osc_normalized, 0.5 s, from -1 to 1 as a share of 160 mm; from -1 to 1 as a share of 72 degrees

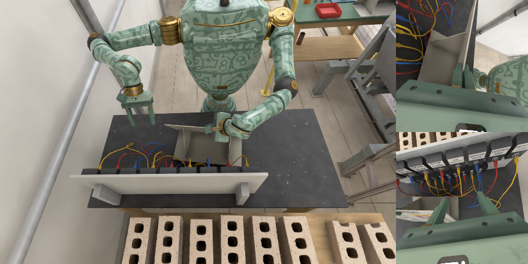R 470 -341 342, 50 4 -87, 7 -100 -1, 70. L 460 -82 263, -43 -54 -73, -89 11 44, 3. Base. Camera 893 -74 969, -51 -6 -86, 0 100 -7

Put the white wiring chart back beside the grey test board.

[0.000, 0.000, 0.000, 0.000, 0.000, 0.000, -0.27, 0.172, 0.038, -0.031, 0.002, 0.025, 0.017, 1.00, 0.000, 0.000, 0.000]
